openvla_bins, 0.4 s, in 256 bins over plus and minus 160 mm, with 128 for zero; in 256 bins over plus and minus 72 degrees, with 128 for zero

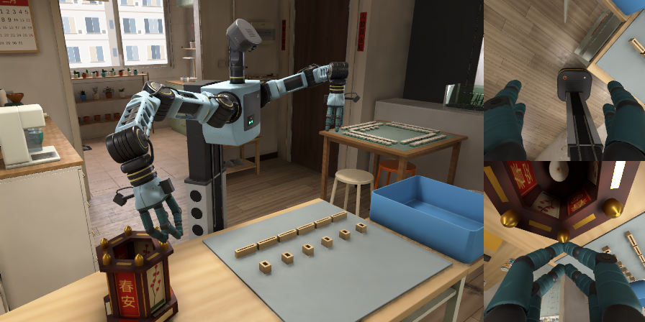R -161 164 801, 37 91 21, 17 -29 94, 0, tips 18 -7 130, 19 5 129, -19 6 131, -19 -6 131. L 384 -149 1475, 1 95 31, -37 29 -88, 112, tips 19 66 131, 19 -66 131, -19 -66 131, -19 66 131. Base. Camera 620, -1 -95 -32

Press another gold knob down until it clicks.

127 115 124 128 128 128 0 128 128 128 128 128 128 128 128 128 128 128 128 128 128 127 128 128 128 255 128 128 128 128 128 128 128 128 128 128 128 128 128 128 128
